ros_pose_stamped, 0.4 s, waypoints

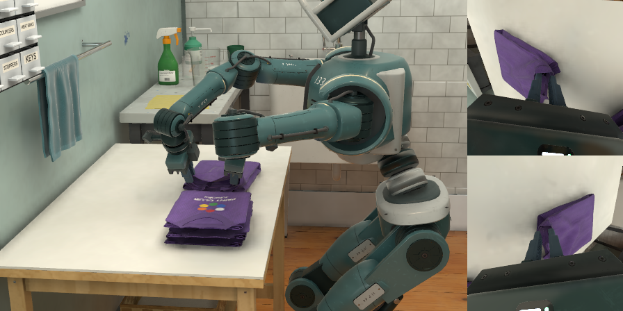R 464 18 810, -10 -56 -83, -8 -82 56, 15. L 341 28 811, 15 -57 -81, 7 82 -56, 15. Base. Camera 89 1783 1406, 14 -95 -29, -99 -14 -2
right_pose: {position: {x: 0.4637, y: 0.0178, z: 0.8098}, orientation: {x: 0.954, y: -0.051, z: -0.037, w: 0.293}}
right_gripper: {position: 0.0147}
left_pose: {position: {x: 0.3409, y: 0.0277, z: 0.8113}, orientation: {x: 0.013, y: 0.951, z: -0.297, w: 0.082}}
left_gripper: {position: 0.0148}
base: {forward: 0.0000, left: 0.0000, turn_left: 0.000}

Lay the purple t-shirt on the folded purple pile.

right_pose: {position: {x: 0.4654, y: 0.0356, z: 0.8561}, orientation: {x: 0.985, y: -0.048, z: -0.034, w: 0.162}}
left_pose: {position: {x: 0.3434, y: 0.0461, z: 0.8566}, orientation: {x: 0.027, y: 0.981, z: -0.169, w: 0.090}}
